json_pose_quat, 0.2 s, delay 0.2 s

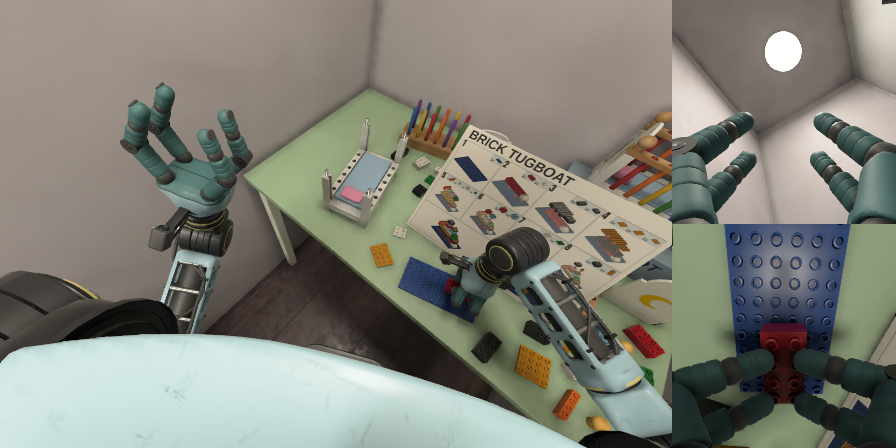R 367 -231 43, 0 0 -100, 98 -19 0, 12, tips 19 -14 108, 19 14 108, -19 15 109, -19 -15 109. L 294 215 490, 14 -27 95, -2 -96 -27, 46, tips 19 31 131, 19 -31 131, -19 -31 131, -19 31 131. Base. Head 14 59. Camera 116 17 656, 50 13 -86, 25 -97 0
{"right": {"position": [0.367, -0.231, 0.043], "rotation": [0.000, -0.771, -0.637, 0.002], "gripper": 0.012, "thumb": [0.019, -0.014, 0.108], "index": [0.019, 0.014, 0.108], "middle": [-0.019, 0.015, 0.109], "ring": [-0.019, -0.015, 0.109]}, "left": {"position": [0.294, 0.215, 0.490], "rotation": [0.003, 0.070, -0.137, 0.988], "gripper": 0.046, "thumb": [0.019, 0.031, 0.131], "index": [0.019, -0.031, 0.131], "middle": [-0.019, -0.031, 0.131], "ring": [-0.019, 0.031, 0.131]}, "base": [0.000, 0.000, 0.000], "head": [0.248, 1.031]}

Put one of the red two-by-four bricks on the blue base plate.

{"right": {"position": [0.367, -0.229, 0.030], "rotation": [0.000, -0.782, -0.623, 0.002], "gripper": 0.000, "thumb": [0.019, -0.008, 0.104], "index": [0.019, 0.005, 0.102], "middle": [-0.019, 0.004, 0.101], "ring": [-0.019, -0.004, 0.101]}, "left": {"thumb": [0.019, 0.032, 0.130], "index": [0.019, -0.032, 0.131], "middle": [-0.019, -0.032, 0.131], "ring": [-0.019, 0.031, 0.132]}}
